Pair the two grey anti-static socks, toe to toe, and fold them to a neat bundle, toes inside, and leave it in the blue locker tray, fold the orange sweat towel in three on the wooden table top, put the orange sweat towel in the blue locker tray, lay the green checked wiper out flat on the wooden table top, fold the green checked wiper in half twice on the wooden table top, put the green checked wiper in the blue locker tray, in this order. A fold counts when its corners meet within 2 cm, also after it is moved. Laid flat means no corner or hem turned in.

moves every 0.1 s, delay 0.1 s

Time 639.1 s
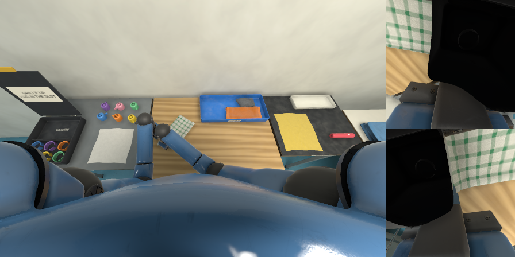C563 R463699318500600500557500582003e526644269 L439699334501600501443501418002e446651255 E500563

L500500501
hold
hold
R497512496 L497511496
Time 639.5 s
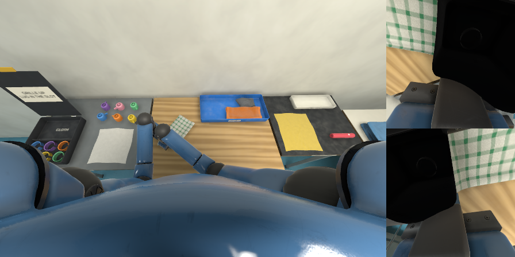C563 R463699318500600500557500582003e526644269 L439700334501600501443501418002e446651255 E500563

R494524491 L495522492
R494527490 L494525490500500501500
R495522492500500500500 L494521491500500501530
R497513495 L496512495
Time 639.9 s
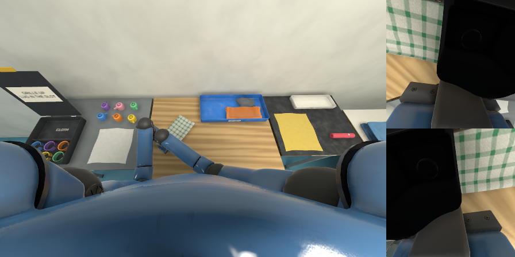C563 R461710314500600500557500582003e525644268 L437709331500600500443500418002e446651251 E500563

L499504498
hold
hold
hold
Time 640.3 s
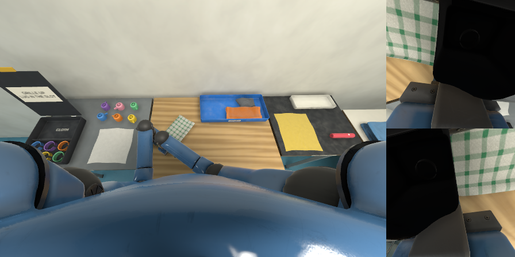C563 R460711314500600500557500582003e525644268 L436710330500600500443500418030e446651250 E500563

L500498500
L497492497502500498500
L495485493504500497500
L495484492505500497500
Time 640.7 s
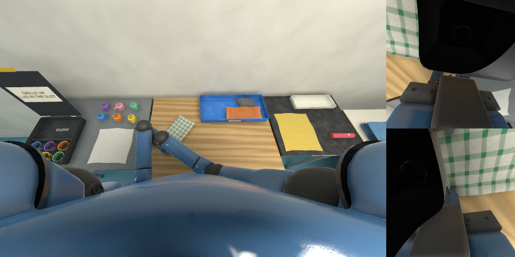C563 R460711314500600500557500582003e525644268 L435707328503600503443504418032e446652247 E500563

L496485494505500497500
L498491496
hold
hold
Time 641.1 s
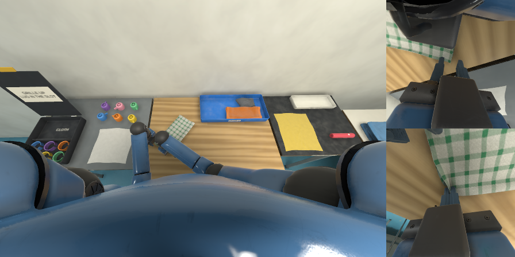C563 R460711314500600500557500582003e525644268 L434703327505600508443509418032e447652245 E500563

hold
hold
R500500499 L502510502
L504519504
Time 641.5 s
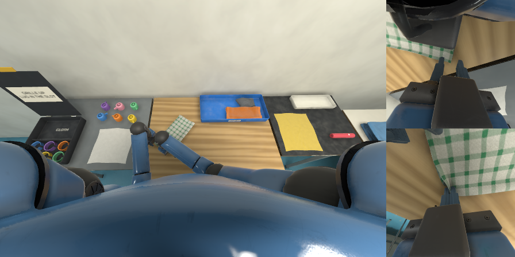C563 R460711314500600500557500582003e525644268 L434705327505600507443509418032e447652245 E500563

L504521504
L502518503
L501510501
L500504500
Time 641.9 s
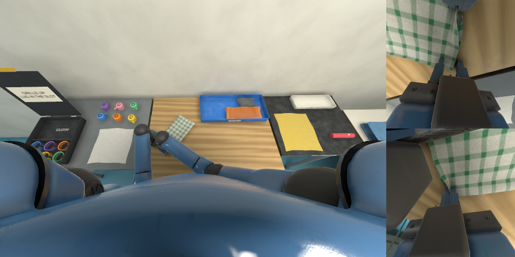C563 R460711314500600500557500582003e525644268 L435711329505600507443509418032e446652246 E500563

L500504500501500499468
hold
hold
hold
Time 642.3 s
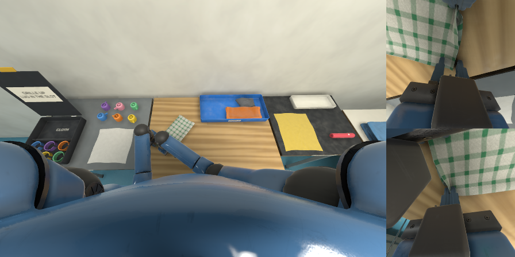C563 R460711314500600500557500582003e525644268 L435711328505600507443509418016e447652246 E500563

hold
hold
hold
hold
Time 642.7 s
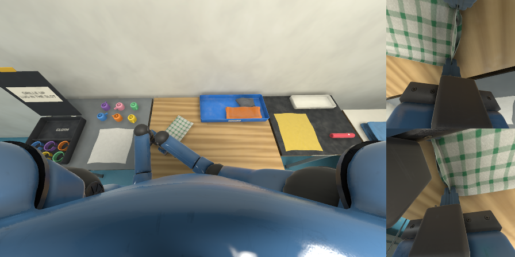C563 R460711314500600500557500582003e525644268 L435711329506599508443510418002e447652246 E500563

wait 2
R503488505 L503491504497500502500
R506476509 L506478508495500503500
R506473510 L507471510495500504500
R506477508 L506474508495500503500
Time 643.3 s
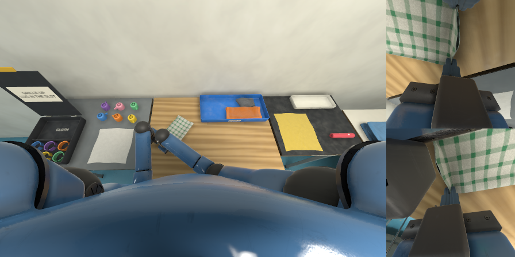C563 R462704316500600500557500582003e526645268 L437705331503600504443505418002e446651250 E500563

R504486505 L504484504
L501494501
hold
hold
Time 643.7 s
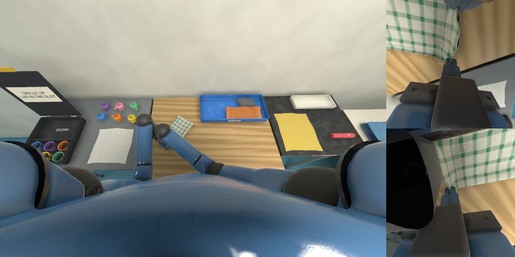C563 R463699318500600500557500582003e526644269 L438699333501600501443501418002e446651253 E500563

hold
hold
R505489507 L506490507
R511479516499500500500 L512479516500500501500
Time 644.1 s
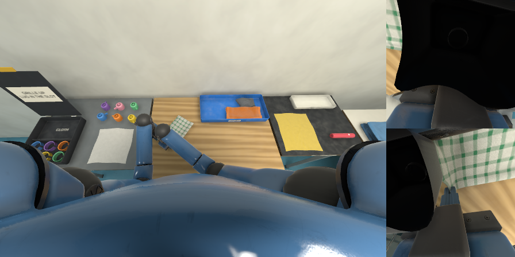C563 R464697319500600500557500582003e527644270 L439698334501600501443501418002e446651255 E500563

R517474526497499502500 L518473526501499503500
R522474532496497504500 L523474533503498504500
R526477536496497504500 L526477538504497504500
R527483538495498504500 L527482539503497504500
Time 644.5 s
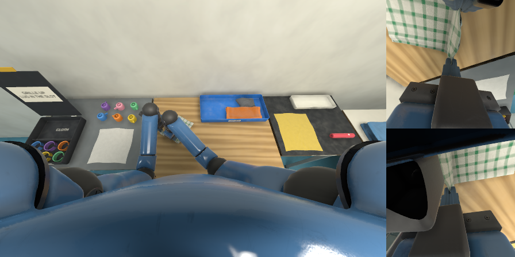C563 R473686333495600495554507584003e528643277 L448687347495600504446501416002e448649268 E500563

R526493537493499505500 L526493538495498505500
R523502534491499505500 L524503535486499505500
R520509529491499505500 L521508529484499504500
R516513523492500504500 L516511523487500504500
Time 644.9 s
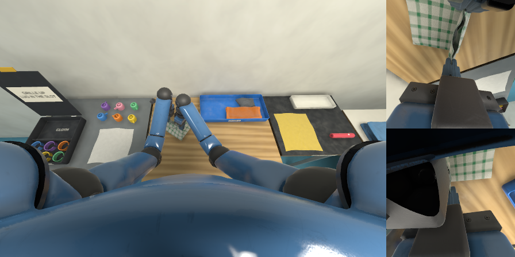C563 R483686347488598482551522583003e530638289 L459687363488599488448484416002e454639291 E500563

R513514519493500503500 L513514518489500504500
R513515517493500504500 L514515517492500504500
R514520519493500504500 L515520519499499504500
R514525521494500504500 L515525521504499504500
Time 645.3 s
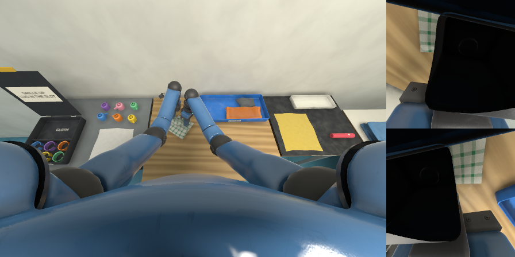C563 R489694356483594471550534580003e531631301 L465694372482596477450471418002e460627308 E500563

R512522519495500504500 L513523519505500503500
R510518514496501503500 L509518515505500503500
R507513508497501502500 L506514509504500502500
R503506502 L503507503
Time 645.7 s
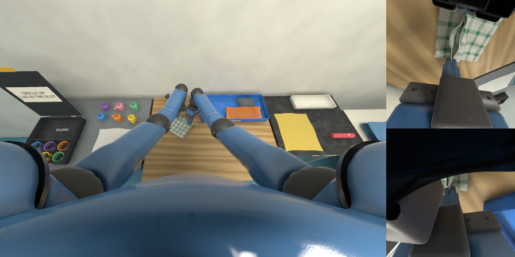C563 R493702363478591464548542577003e531618313 L469702378478596484451474416002e464616315 E500563

hold
hold
hold
hold
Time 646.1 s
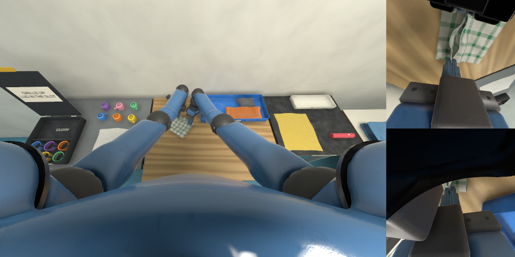C563 R493703363478591465548542577003e531618315 L470703379478596484451475416002e465616316 E500563

R501510504505500500500 L501510503506500500500
R502519506510500500519 L502518506511500500520
R502513503508500500500 L501512504508500500500
R500503501 L501503501
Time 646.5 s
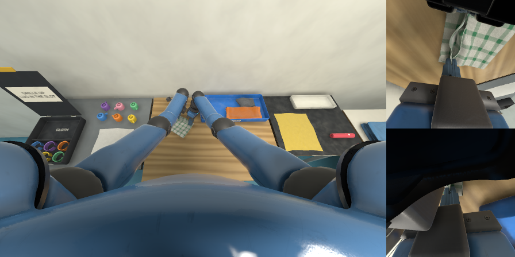C563 R494708364478594473548534581003e532622310 L470708380478597494451484414002e464621312 E500563

hold
hold
hold
R501498501 L500498501
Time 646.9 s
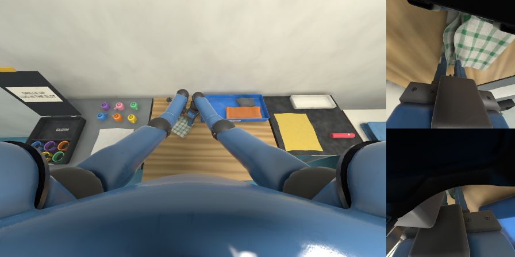C563 R494708365478594474548534581022e532622310 L470708380478597494451484414022e464621311 E500563

R504489505499500500500 L504488506
R506480509498500500516 L506479510500500500516
R501482502500500498500 L501482502501500498500
R494489491504500496500 L494490490502500496500
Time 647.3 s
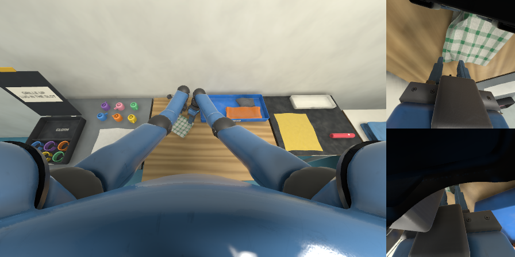C563 R495702367479594473549534580022e532622310 L471702383479598495451485414038e464622311 E500563

R490494484506500495500 L490494483502501495500
R485495478508500493500 L486495477503501493500
R480498470511500491500 L480499469504501492500
R477501465513500490500 L477502463504502490500
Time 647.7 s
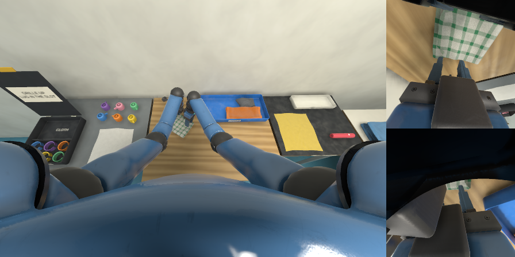C563 R489700358489598486552518584038e531635295 L466700373489599500449495414038e456637294 E500563

R476501463514500490500 L476502461504502489500
R478501466512501491500 L478501464504502491500
R482501473510501492500 L483501471503501493500
R488500483507500495500 L489501481502501495500
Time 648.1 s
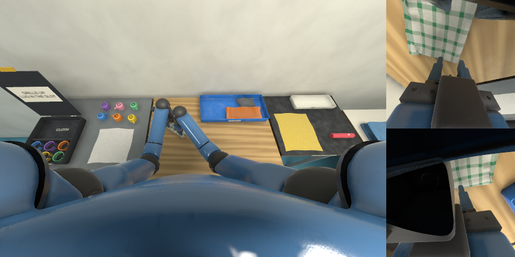C563 R481700345501600503553497584038e530641281 L458700359501600506447506416038e450646278 E500563

R495500493 L495501492
hold
hold
hold
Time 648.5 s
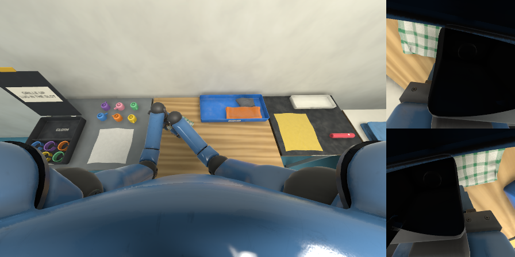C563 R478700341504600507553492584038e529643277 L455700356505600508446509416038e448648271 E500563

R509499499 L507501507499491500462
R518498498 L515502515499482500500
R525498498 L521503520499476500500
R528497498 L524503522499473500500
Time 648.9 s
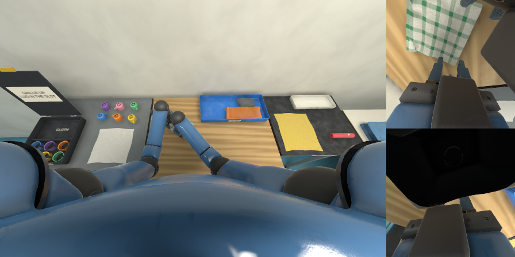C563 R484700341504600507553492584038e532644276 L460701360503600507462508408030e450647276 E500563

R529497498 L524503523498472500500
R528497498 L523503523498473500500
R525498498 L520503520499475500500
R520498498500500499500 L517504516500479500500
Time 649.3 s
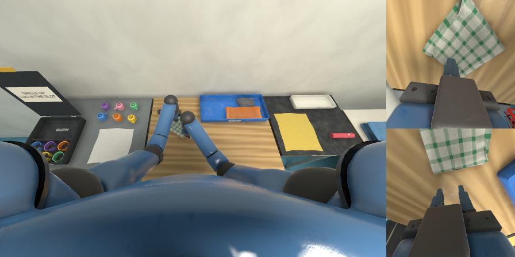C563 R497698340504600507553492584038e539647270 L471703371500600505507505400000e455640290 E500563

R512498498 L510509510500487500500
R505499499 L504514506
L500517504
L499516504500500500531
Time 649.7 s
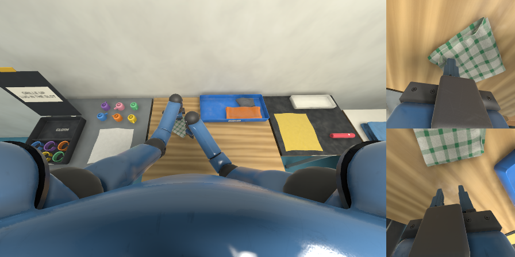C563 R501698340504600507553492584038e541648269 L474708375499600505519505402000e457637294 E500563

R500500500 L499509505
L499502507
L498502508
L498502507
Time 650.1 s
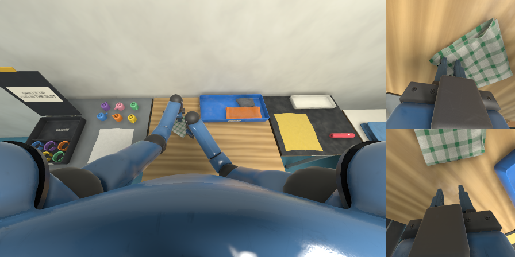C563 R501698340505600507553492584038e541648269 L473711378499600505519505402031e457634299 E500563

L499502504
hold
hold
hold
hold
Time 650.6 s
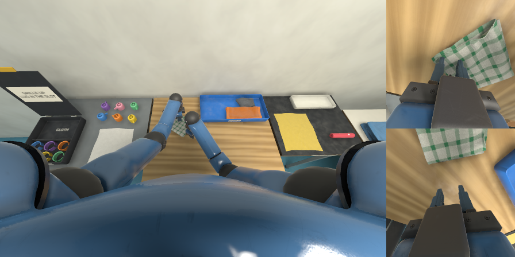C563 R501698340505600507553492584038e541648269 L473711379499600504519504402031e458633301 E500563

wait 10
L499500500
L499490500
L500479500
L500474500
L500476499
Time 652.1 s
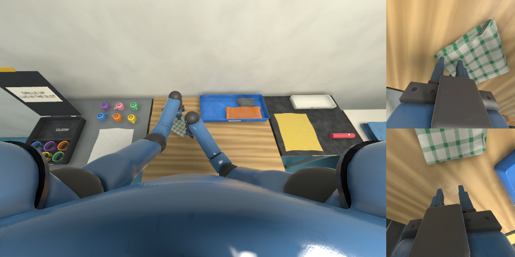C563 R501698340505600507553492584038e541648268 L473703379499600505519505402031e457634298 E500563

L500486499
hold
L500500500
hold
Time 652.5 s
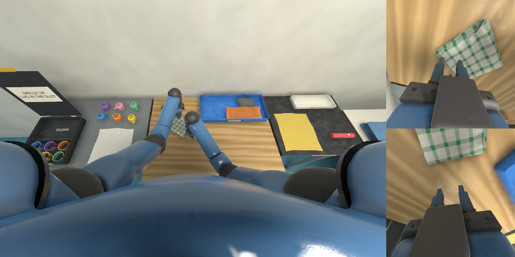C563 R501698340505600507553492584038e541648269 L473700379499600505519505402031e457635298 E500563

L500501500
L500509501499500500500
L499517501497500499500
L499519502
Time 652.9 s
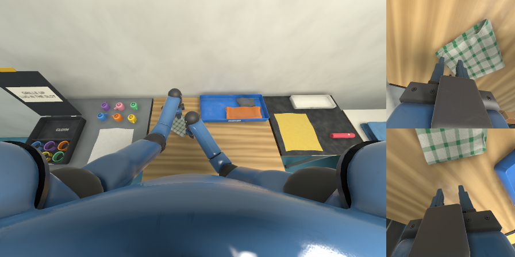C563 R501698340505600507553492584038e541648269 L473703379500600503519503402031e457634299 E500563

L499517502499500500500
L499515502
L500513501
L500507501
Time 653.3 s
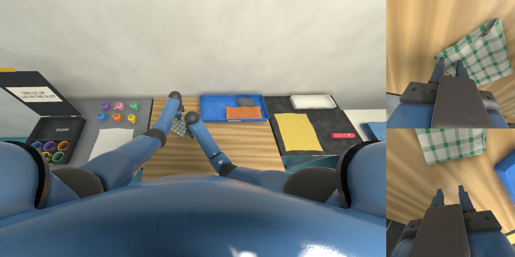C563 R501698340505600507553492584038e541648269 L472711380500600501519501402031e458630304 E500563

hold
hold
hold
hold
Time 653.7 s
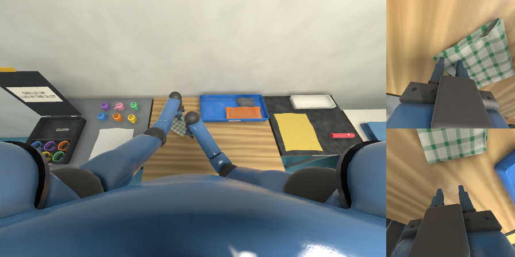C563 R501698340505600507553492584038e541648269 L472711381500600502519502402031e458630304 E500563

hold
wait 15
L500500499
L500490499
R499500501 L499479497499502500507
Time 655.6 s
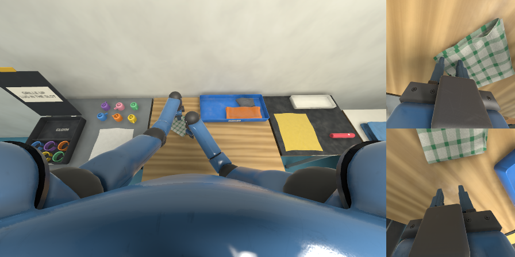C563 R501698340505600507553492584038e541648269 L472709380500600502519501402031e458631303 E500563

R494500500 L494476490501508500500
R488501500 L487480480502516499500
R482502501 L480488470503524499500
R476503501 L476494465504530500500
